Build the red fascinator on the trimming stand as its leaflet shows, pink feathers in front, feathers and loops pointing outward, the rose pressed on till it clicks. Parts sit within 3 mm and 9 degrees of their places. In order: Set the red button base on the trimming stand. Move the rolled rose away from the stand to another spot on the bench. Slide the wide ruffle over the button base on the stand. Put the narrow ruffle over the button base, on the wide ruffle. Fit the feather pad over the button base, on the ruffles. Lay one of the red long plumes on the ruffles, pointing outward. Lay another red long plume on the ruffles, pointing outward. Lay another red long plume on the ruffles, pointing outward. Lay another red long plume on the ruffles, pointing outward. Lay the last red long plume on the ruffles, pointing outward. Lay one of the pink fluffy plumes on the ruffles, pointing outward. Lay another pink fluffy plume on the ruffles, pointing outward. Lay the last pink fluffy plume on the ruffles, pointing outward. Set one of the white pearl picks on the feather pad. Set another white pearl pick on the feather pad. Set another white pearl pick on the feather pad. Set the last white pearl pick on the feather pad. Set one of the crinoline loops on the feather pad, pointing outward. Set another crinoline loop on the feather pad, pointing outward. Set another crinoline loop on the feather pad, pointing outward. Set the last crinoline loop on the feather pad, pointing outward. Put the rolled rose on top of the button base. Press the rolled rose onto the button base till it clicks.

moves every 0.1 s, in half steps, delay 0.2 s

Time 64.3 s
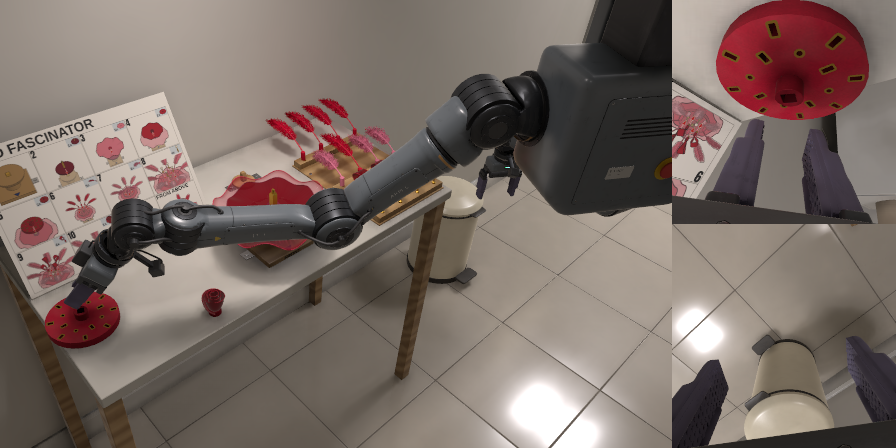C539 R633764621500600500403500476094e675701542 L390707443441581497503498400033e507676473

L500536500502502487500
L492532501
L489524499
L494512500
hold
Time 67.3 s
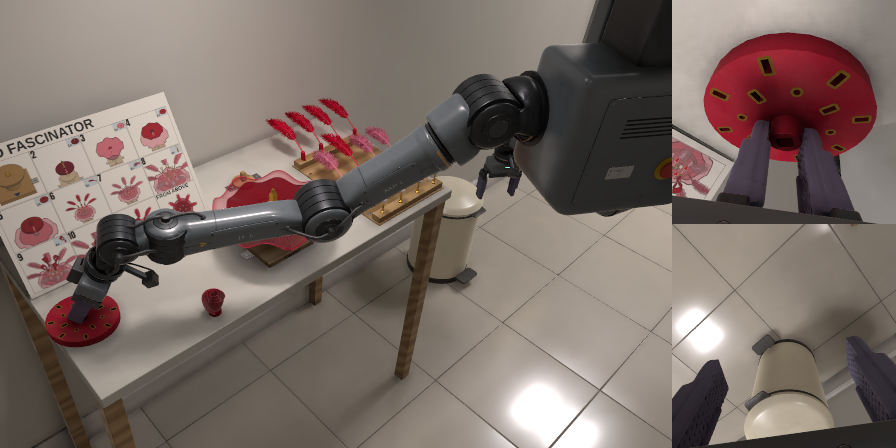C539 R633764621500600500403500476094e675701542 L388717443450587500501500400025e502670470

hold
L500500500500500500497
L500500500500500500509
hold
L500494500500500500510
L500484500
L500480500
L500488500
hold
L500500500500500500490
hold
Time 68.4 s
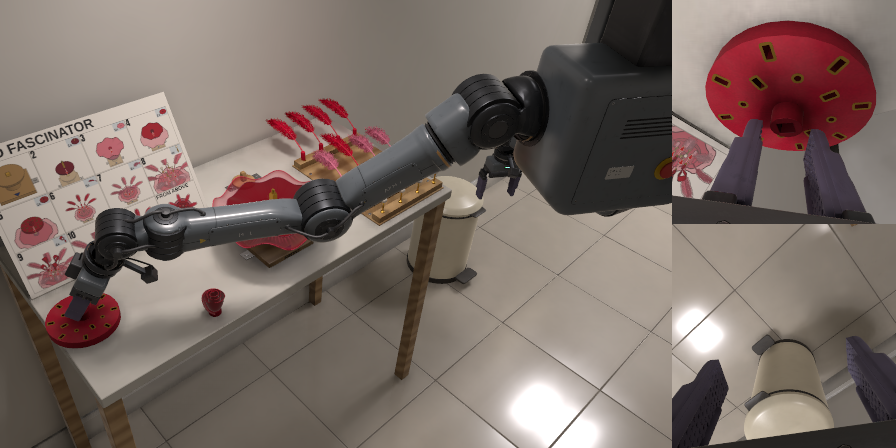C539 R633764621500600500403500476094e675701542 L388714443450587500501500400035e502670471

hold
hold
hold
hold
L500500500500500500506
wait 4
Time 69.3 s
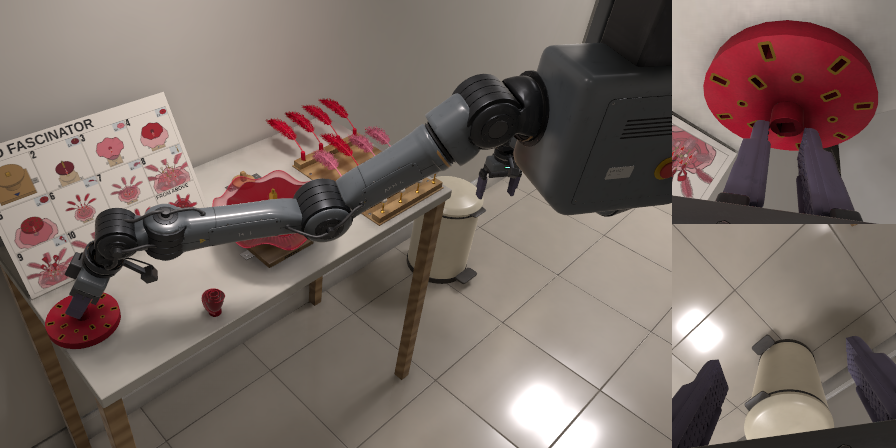C539 R633764621500600500403500476094e675701542 L388714443450587500501500400025e502670471

hold
L500506500
L500516500
L500520500
hold
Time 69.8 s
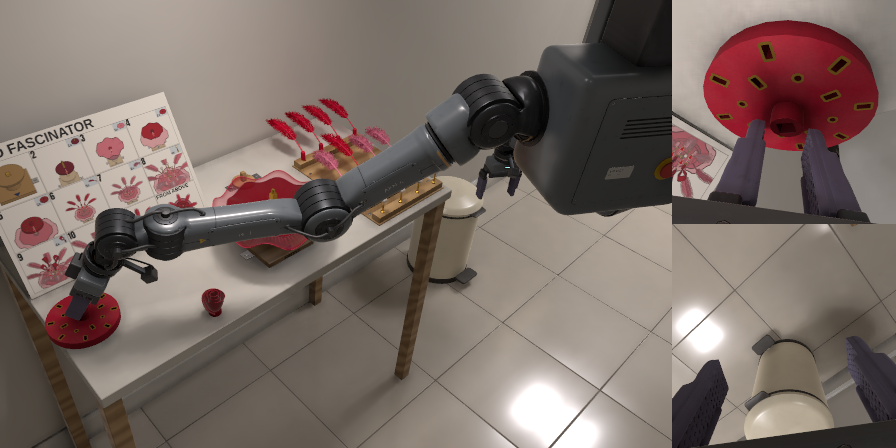C539 R633764621500600500403500476094e675701542 L388714443450587500501500400031e502670471

L500502500
L500500500498500501492
hold
hold
hold
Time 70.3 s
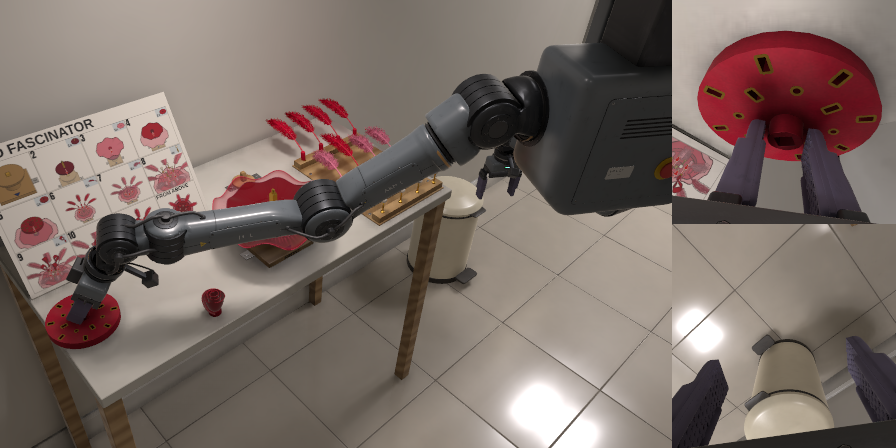C539 R633764621500600500403500476094e675701542 L388717443450587499501500400031e502670470

hold
hold
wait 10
L500488500
L500478500
L500484500
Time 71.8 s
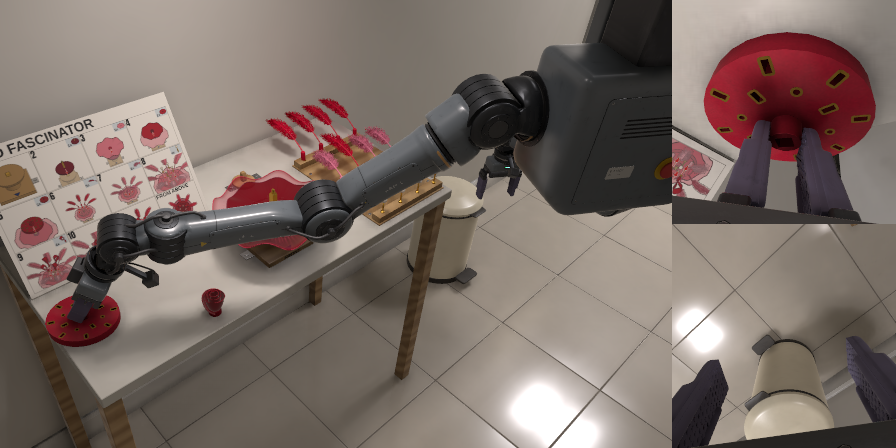C539 R633764621500600500403500476094e675701542 L389717443450587499501500400024e502670470

L500494500
hold
hold
R500498500 L500498500
R500488500e500488500 L500488500e498486501
R500476500e500476500 L500476500e498474501
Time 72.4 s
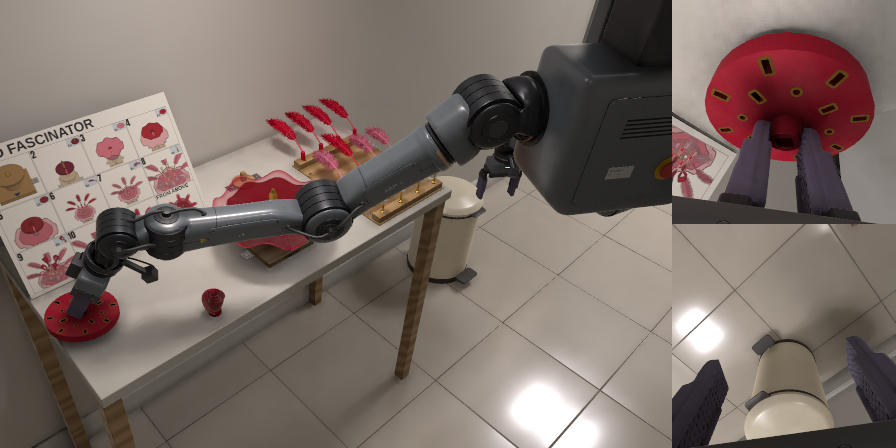C539 R633764621500600500403500476094e675701542 L389714443450587499501499400023e502670471

R498466501e500464500 L498466501e499462498
R498458501e500460500 L500458500e499458498
R500448500e500458500 L499448498e498456501
R500450500e500460500 L500450500e498458501
R500458500e500460500 L500456500e500458500
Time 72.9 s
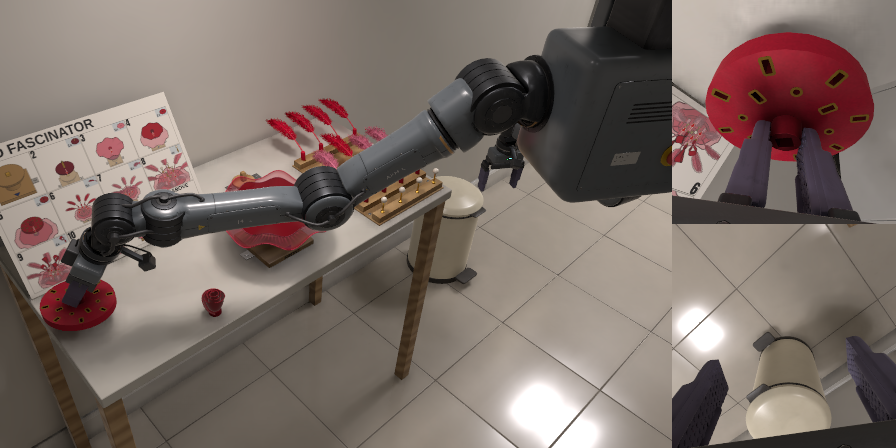C539 R633754621500600500403500476094e675692542 L388703443450586499501499400023e502660471

R500460500e500460500 L500460500e500460500
R500460500e500460500 L500460500e500460500
R500458500e500460500 L500458500e500460500
R500462500e500460500 L500462500e500460500
R500462500e500460500 L500462500e500460500
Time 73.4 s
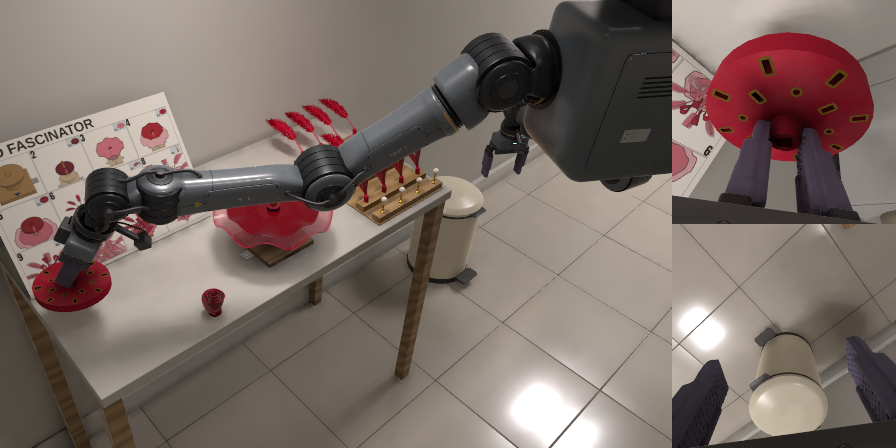C539 R633743621500600500403500476094e675683542 L388692443450587499501499400023e502651471

R500462500e500460500 L500462500e500460500
R500460500e500460500 L500460500e500460500
R500460500e500460500 L500460500e500460500
R500460500e500460500 L500460500e500460500
R500460500e500460500 L500460500e500460500
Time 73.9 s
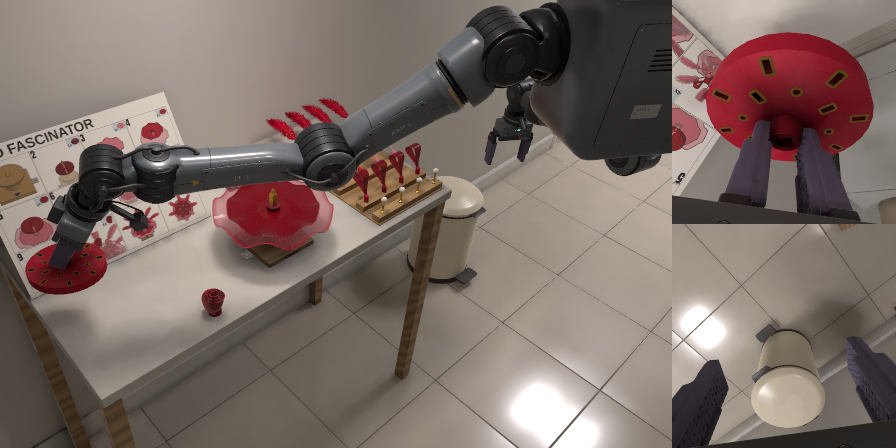C539 R633732621500600500403500476094e676672542 L388681443450587499501499400023e502640471

R500462500e500460500 L500462500e500460500
R500466500e500460500 L500466500e500460500
R500474500e498460501 L500474500e502462499
R500484500e498474501 L500484500e502476499
hold
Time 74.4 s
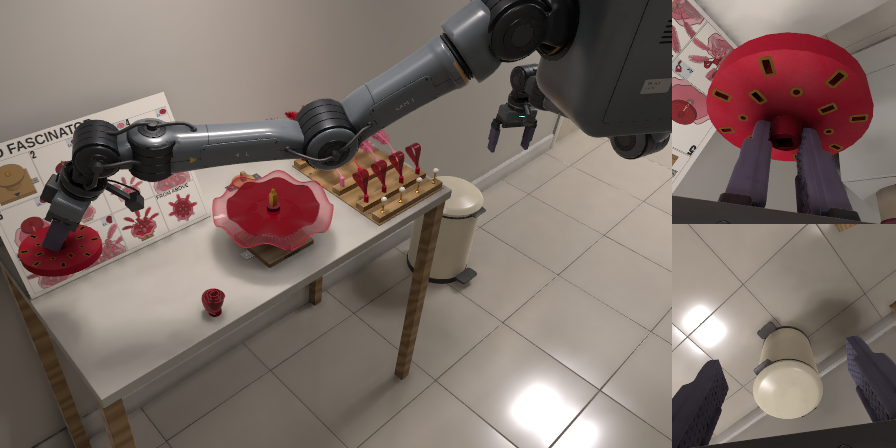C539 R633722621500600500403500476094e676660542 L388671443450587499501499400023e502629471

hold
hold
hold
L500498500
R500500500
hold
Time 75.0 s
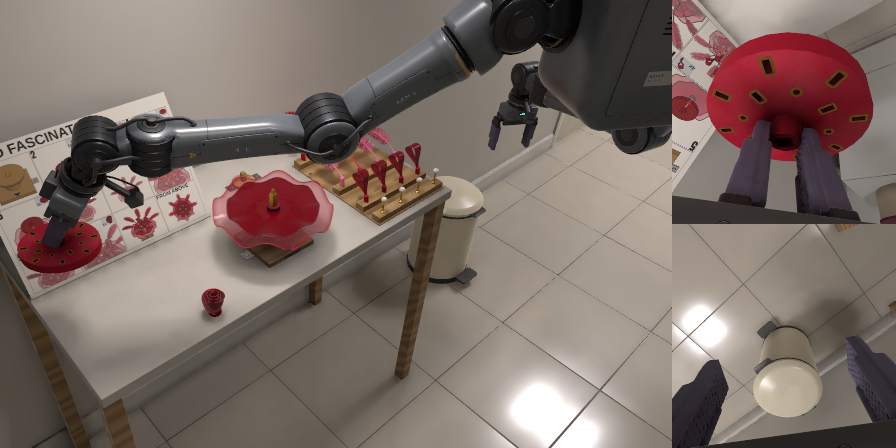C539 R633721621500600500403500476094e675657542 L388670443450587499501499400023e502626471

hold
L511492509500498500500
L528486520500496500500
L551490538502494499500
L571496554502492499500
L585502566500490500500
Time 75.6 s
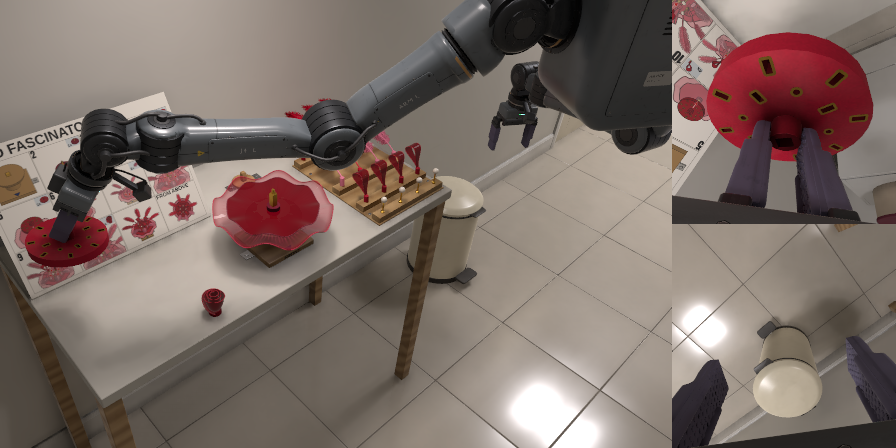C539 R633721621500600500403500476094e675657542 L393668446450586498503500400023e505630473

L593506570499488498500
L595506572499488498500
L594506572500490500500
L593510570500490500500
L595510570500488500500
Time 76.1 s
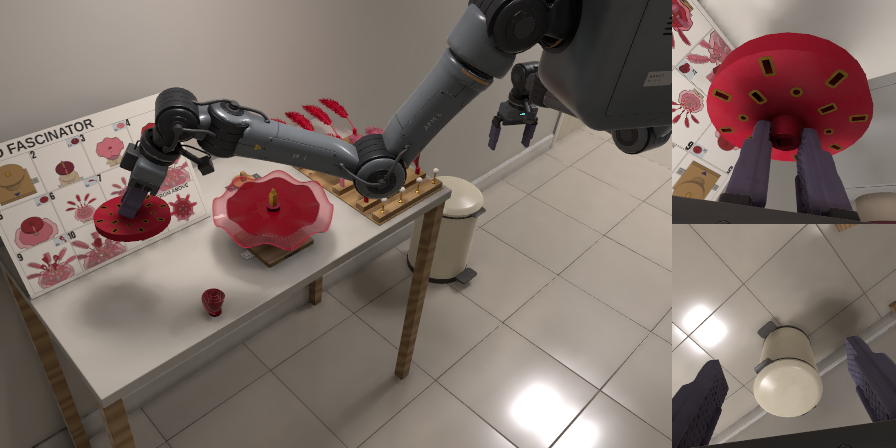C539 R633721621500600500403500476094e675657542 L417668464450587493513500401023e526650480

L595510570500488500500
L593510570501490497500
L593510570500490500500
L593508570500488500500
L592512568500488500500
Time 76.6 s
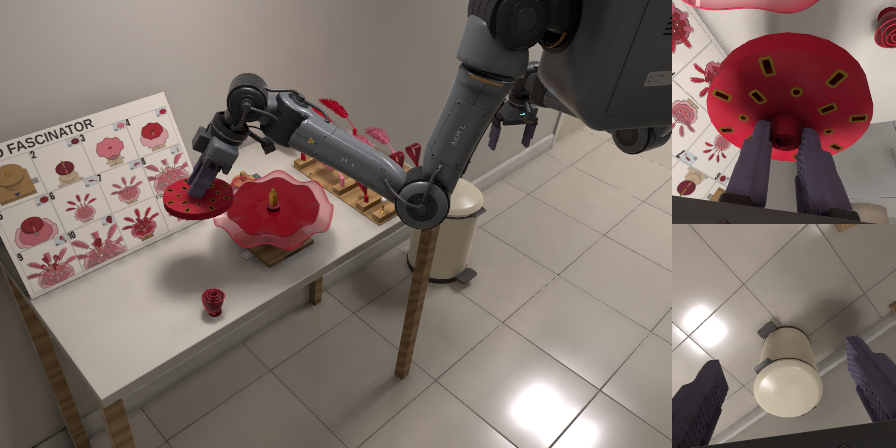C539 R633721622500600500403500476094e675657542 L445671486451586487524500403023e550658465

L590514569500488500500
L587520566500490500500
L578524558500492500500
L556526541500494500500
L530524522501496497500
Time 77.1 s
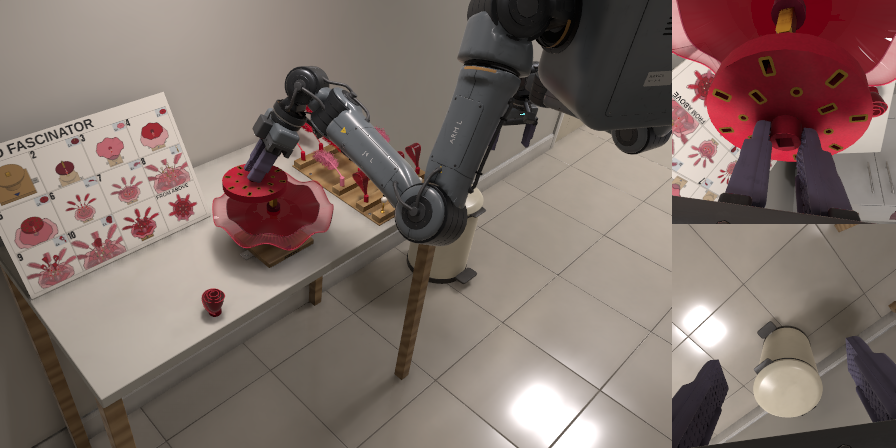C539 R633721621500600500403500476094e675657542 L467674503451586483533500406023e547649444

L513516508501498497500
hold
hold
hold
hold
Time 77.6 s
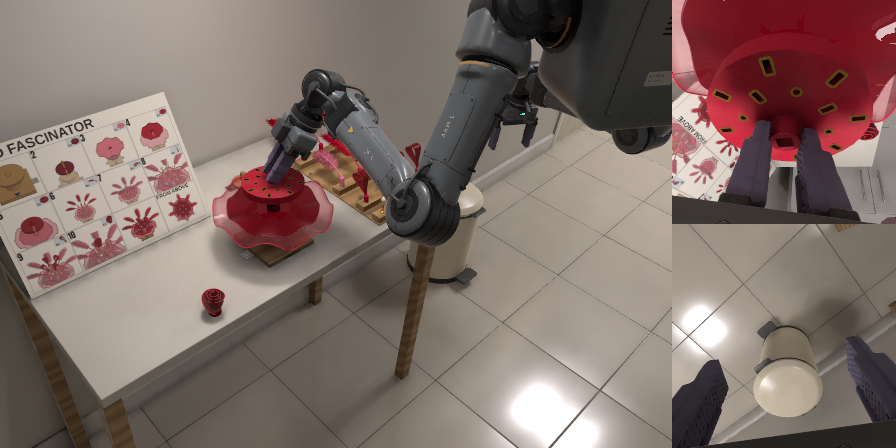C539 R633721621500600500403500476094e675657542 L474679507453586482536500407023e542645441

L498508501
L498516501
L500518500
L500518500
hold
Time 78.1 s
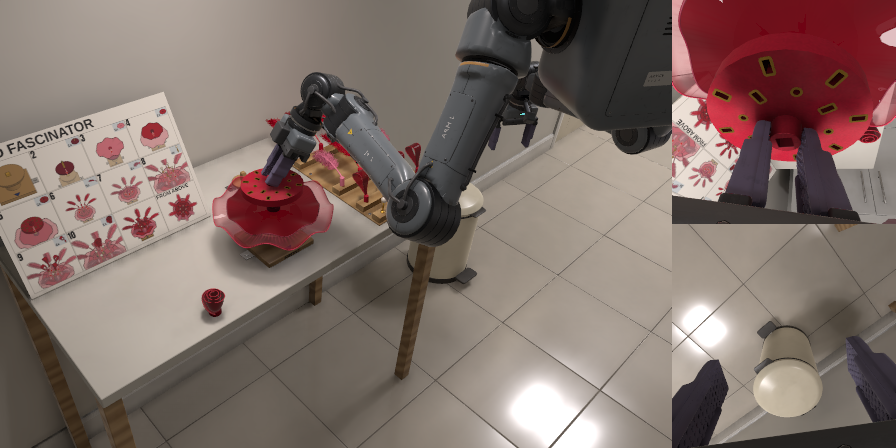C539 R633721621500600500403500476094e675657542 L473681508453586482536500407023e543645441

hold
L500500500
hold
L500500500498500501503
hold
L500500500500500500500
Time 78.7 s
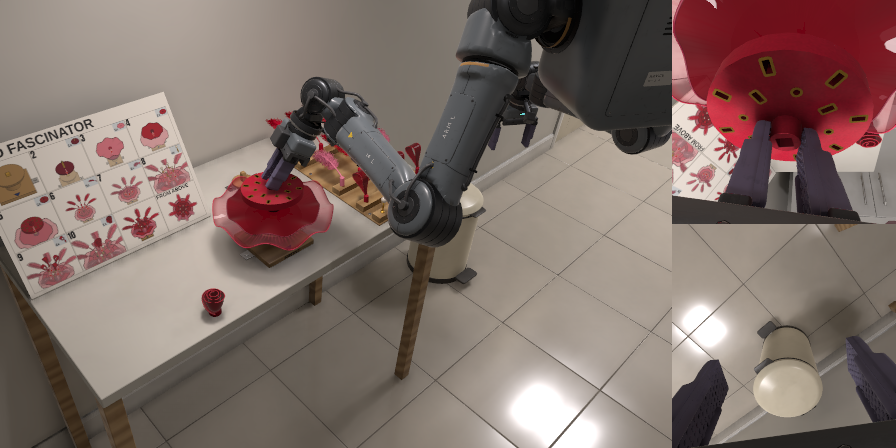C539 R633721621500600500403500476094e675657542 L473683508453586482536500407023e543645441

L500500500
hold
hold
hold
hold
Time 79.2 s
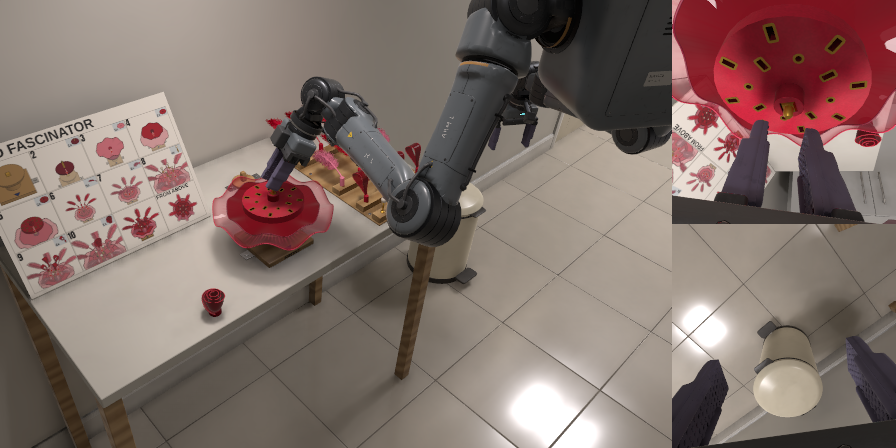C539 R633721621500600500403500476094e675657542 L473683508452586481536500407026e543645441

L500510500
L500520500
L502524499
L500526500
L500524500
L500520500
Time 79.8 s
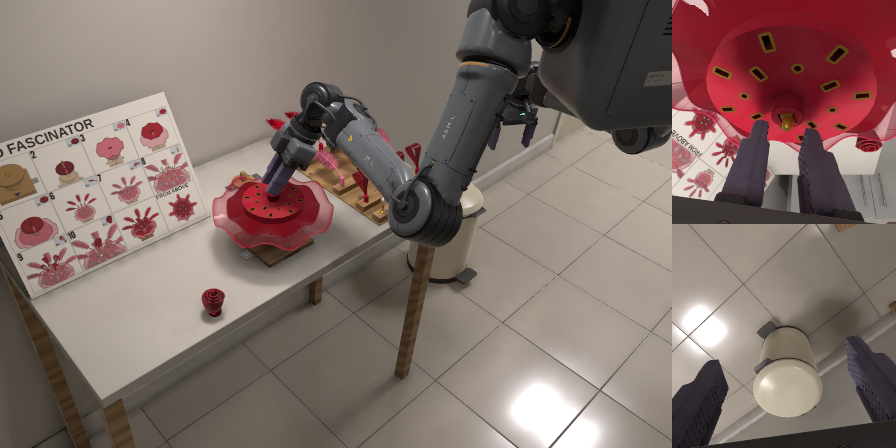C539 R633721621500600500403500476094e675657542 L473687508452586481536499407026e544646441

L500512500
hold
hold
hold
L500500500500500500510
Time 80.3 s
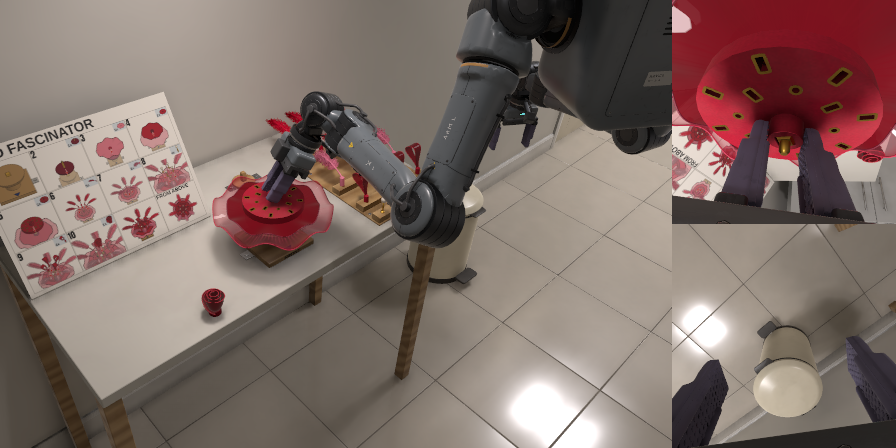C539 R633721621500600500403500476094e675657542 L473690507452586481536500407026e545646441

hold
hold
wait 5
L500484500
L500466500
L501462502
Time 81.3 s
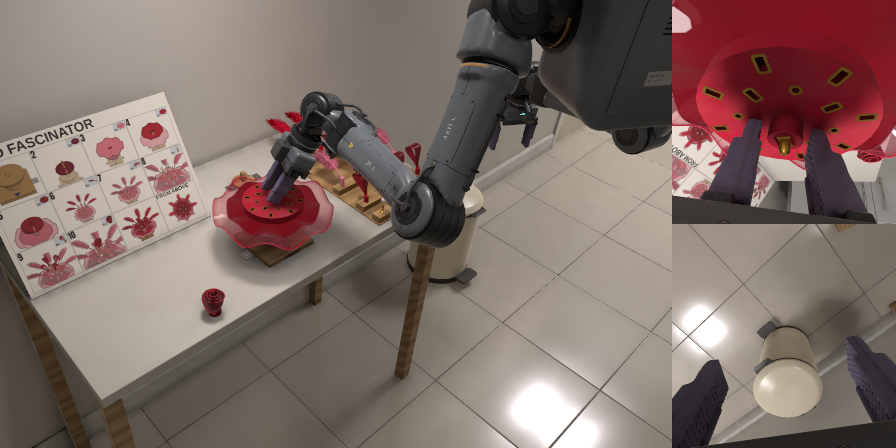C539 R633721621500600500403500476094e675657542 L473691507452586481536500407036e545646441

L504468505499502498500
L515482518498508494500
L531496536494516489481
L549508559492528484500
L561518577493536479500
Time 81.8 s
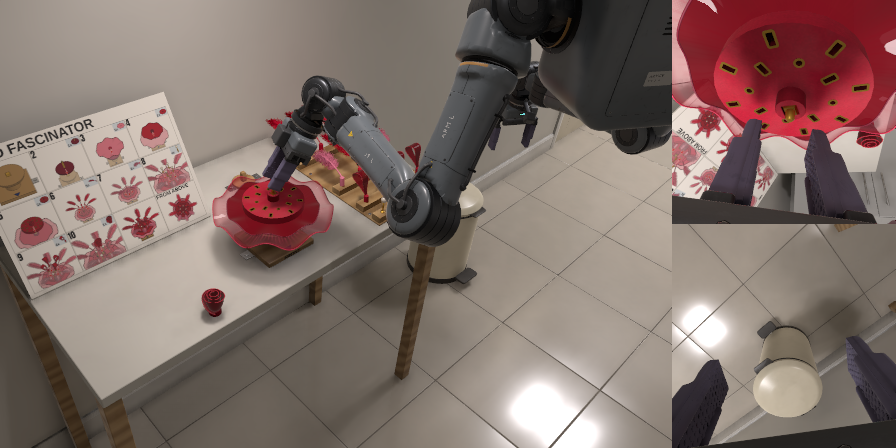C539 R633721621500600500403500476094e675657542 L475683509454587482533498406036e543646442

L571524586492540475500
L575526591492544475500
L575526593494546477500
L575528591496546476500
L575528591499546477500
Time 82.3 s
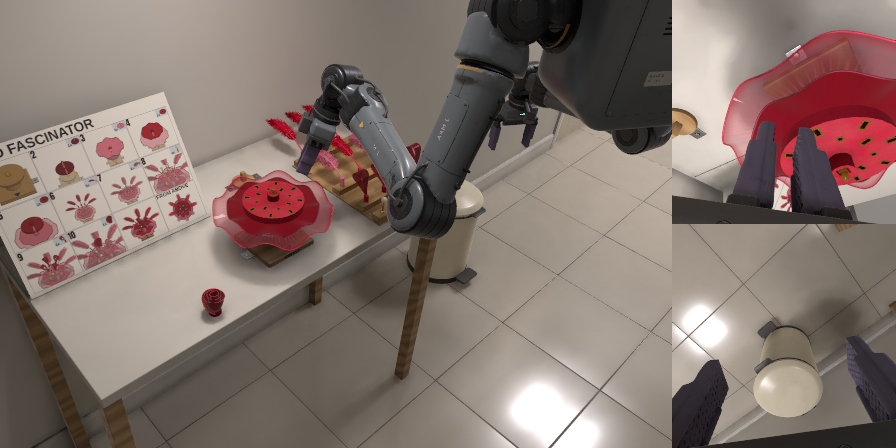C539 R633721621500600500403500476094e675657542 L492687530466593489498488401017e545653455

L576530590501548478500
L576530590502548480500
L574532589503546482500
L565534582503542484500
L556534568504536486500
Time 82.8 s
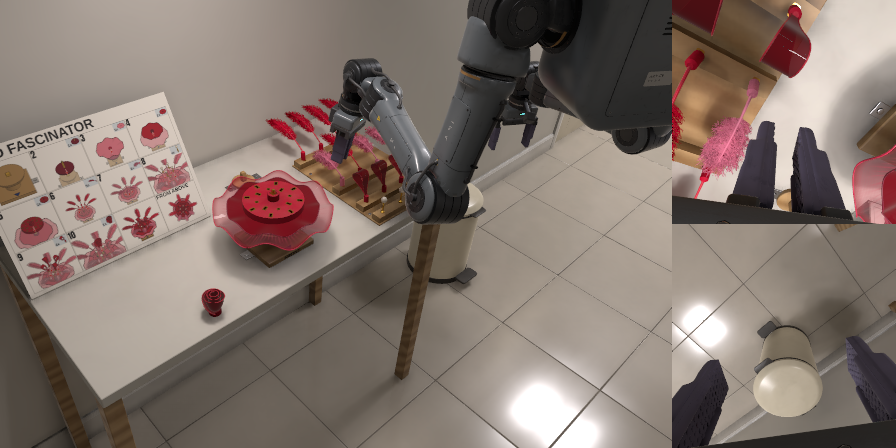C539 R633721621500600500403500476094e675657542 L512695556484599499453491412017e556661475

L539530546505524490500
L521526525503514495500
L507516508
L501506502
L500500500502500499500
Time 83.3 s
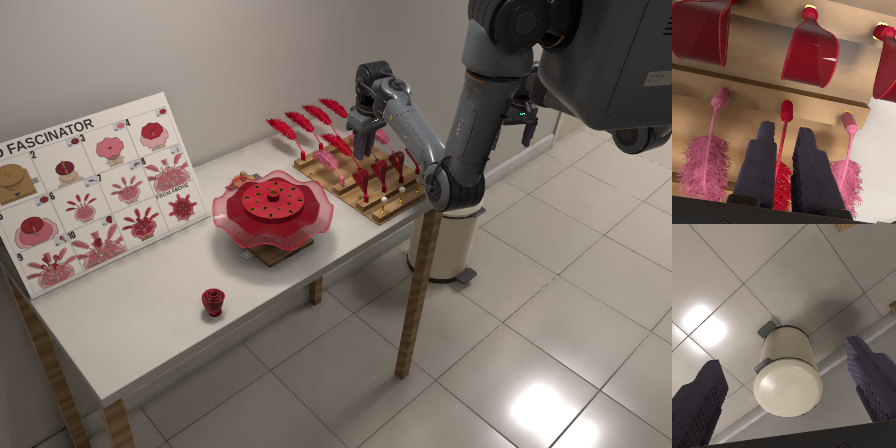C539 R633721621500600500403500476094e675657542 L525704572495600505429500430017e565663488

hold
hold
L498512494
L498526488
L499536492
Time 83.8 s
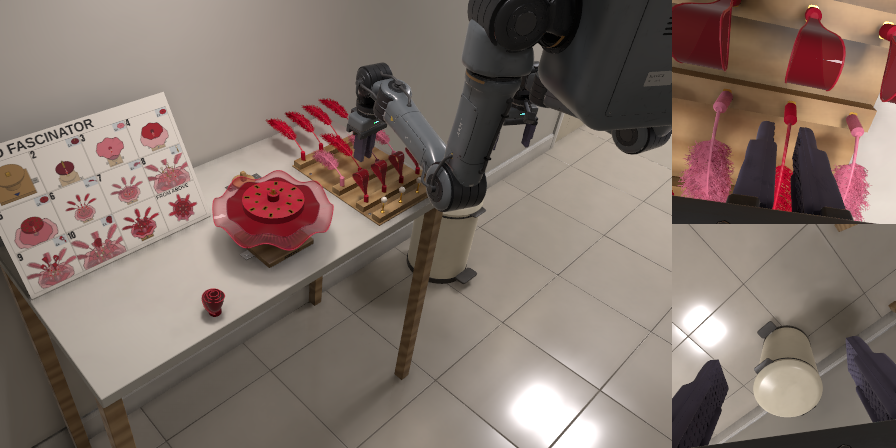C539 R633721621500600500403500476094e675657542 L525705572495600505429500430017e566663488

L499540498500500500497
L497538503
L497532503
L498516501
hold
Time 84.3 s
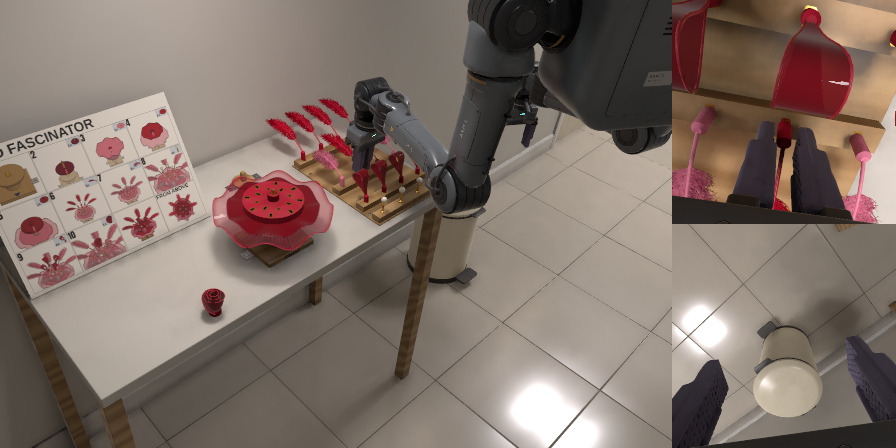C539 R633721621500600500403500476094e675657542 L525714571496600505429500430017e568663487

L500500500500500500497
hold
L500500500500500500497
hold
hold
L500486500
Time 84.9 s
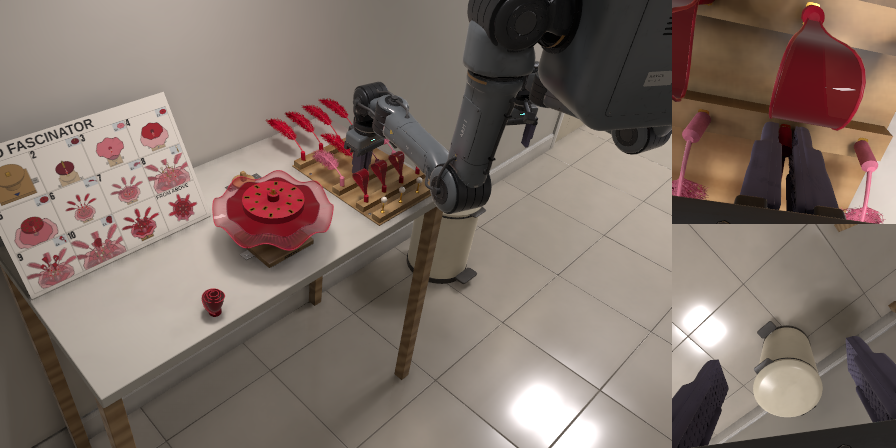C539 R633721621500600500403500476094e675657542 L525716571495600505429500430010e568663487

L498468501501500502500
L492452496508496504500
L483440487513488508500
L467436463513474508500
L446438440511462507500
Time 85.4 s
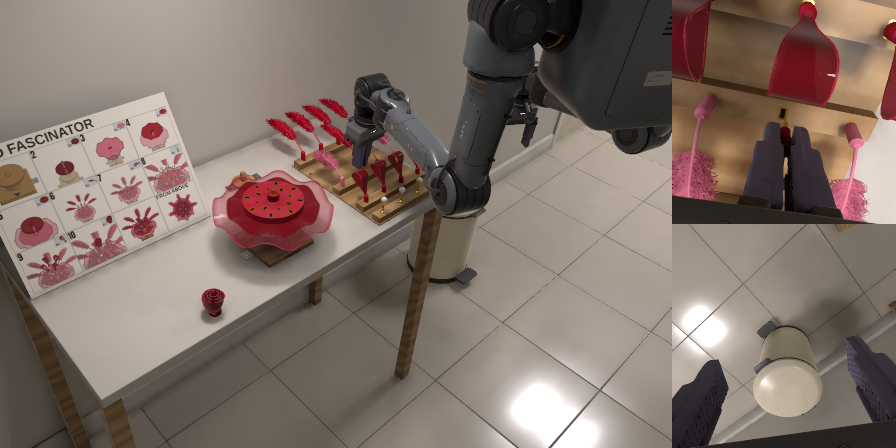C539 R633721622500600500403500476094e675657542 L524708570493599509430502428009e567663485

L436446427506454504497
L432454422503450501500
L429460418503448501500
L430464416501446502500
L429468414499446503500
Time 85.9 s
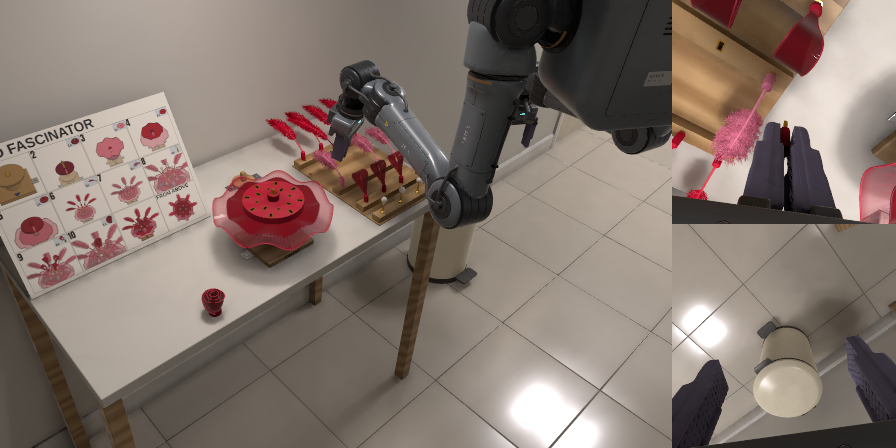C539 R633721621500600500403500476094e675657542 L508693552484598511464505407008e566662474

L427466415499446503500
L427466415501446504500
L427466415502446506500
L429468412502446506508
L429472412502446506500
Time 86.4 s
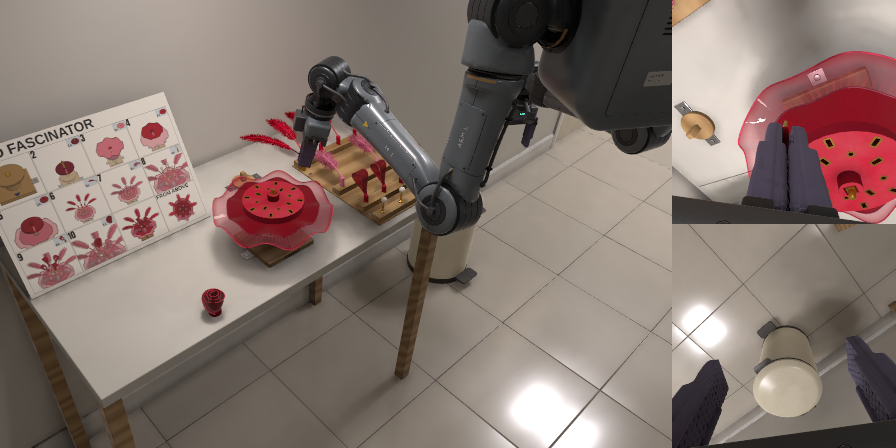C539 R633721621500600500403500476094e675657542 L488683528478597502515506401006e559660467

L429478414501446504500
L432488415502448499500
L442506428501456496500
L459524446497466491500
L479532467496480487500
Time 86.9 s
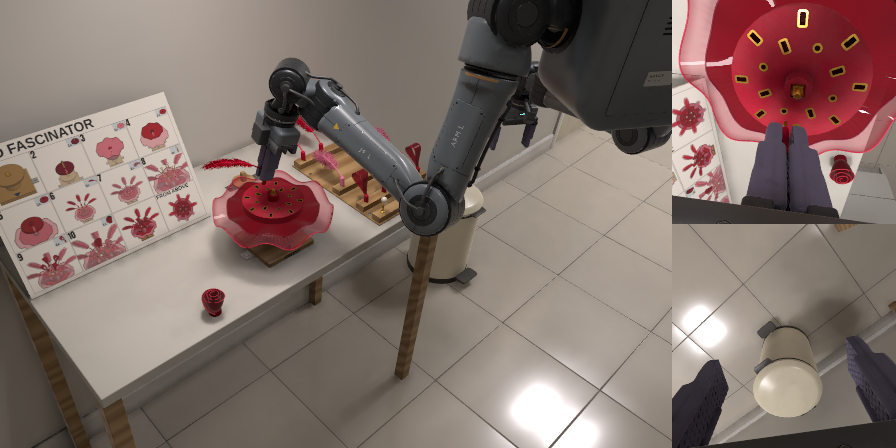C539 R633721621500600500403500476094e675657542 L469678504477597493561508421006e551657462

L493532485498492488500
L499520498500498494500
L503506501499500498500
hold
L500500500
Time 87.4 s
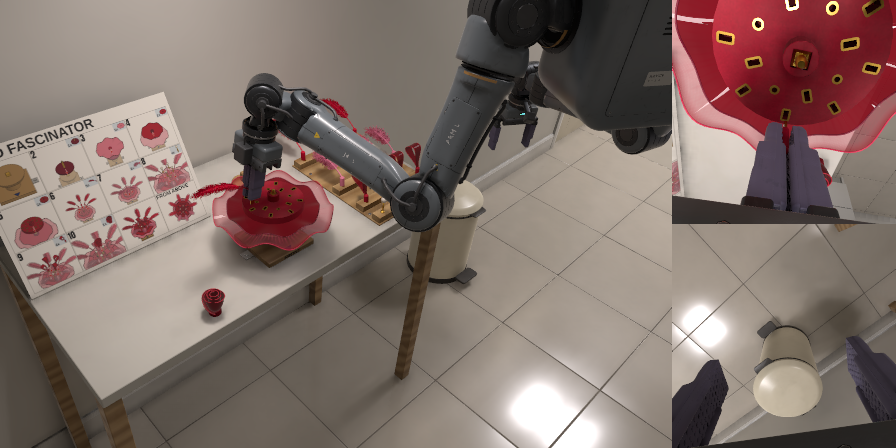C539 R633721621500600500403500476094e675657542 L465684498487598488571501430006e546657465

L500504500
L498514501501500497500
L497526499503500497500
L497530499503500497500
L500526500
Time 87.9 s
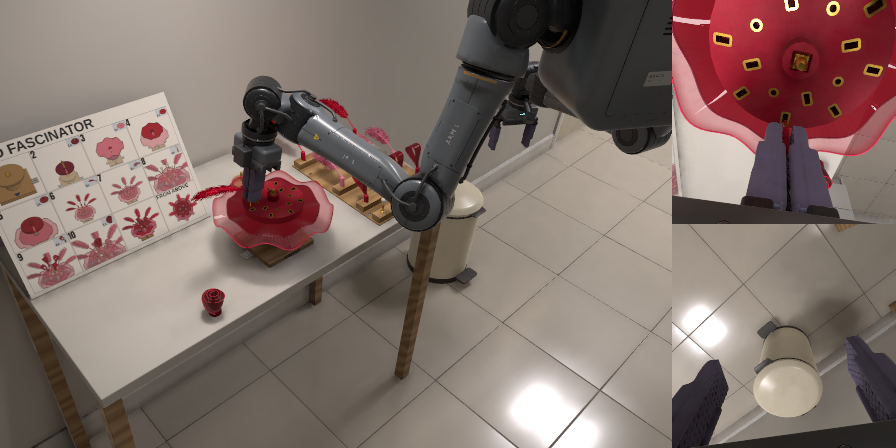C539 R633721621500600500403500476094e675657542 L465686498488599489571501430006e547657466

L502514499
L500504500
hold
hold
hold
L500500500500500500516
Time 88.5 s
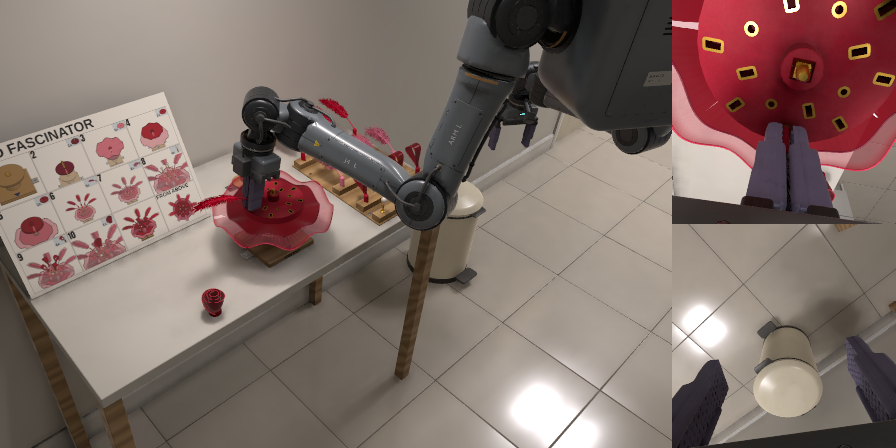C539 R633721621500600500403500476094e675657542 L465691498489599490571501430006e549658468

hold
hold
hold
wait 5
L500484500
L500466500
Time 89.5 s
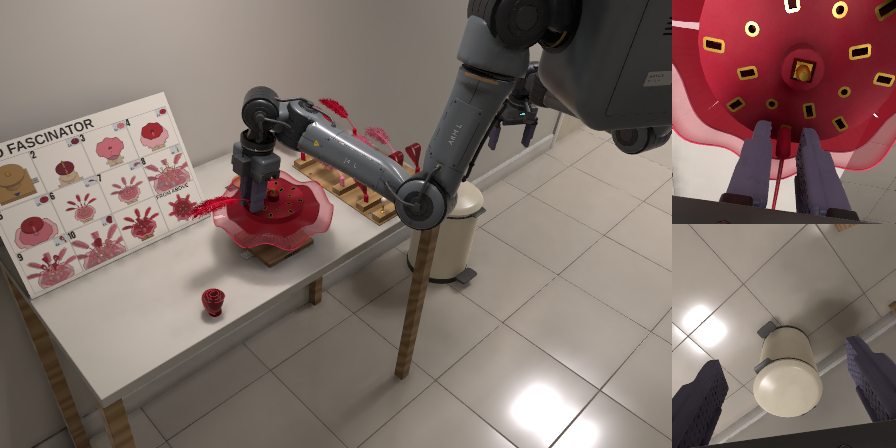C539 R633721621500600500403500476094e675657542 L465691498489599490571501430022e549658468

L500458500
L501462502500502500500
L506476517500510500500
L511490539502520499495
L517502564501532497500
